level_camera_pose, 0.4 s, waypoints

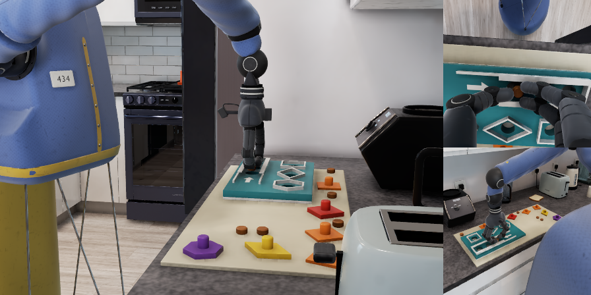R 78 326 1393, 1 100 0, 17 0 98, 10, tips 0 -17 158, 15 15 160, -15 15 160. Camera 370, 0 19 98, 100 0 0
R519582598501600500517500598010t500500500i500500500m500500500

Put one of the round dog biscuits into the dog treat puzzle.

R520582597501600500517500598000t500504498i500496498m500496498
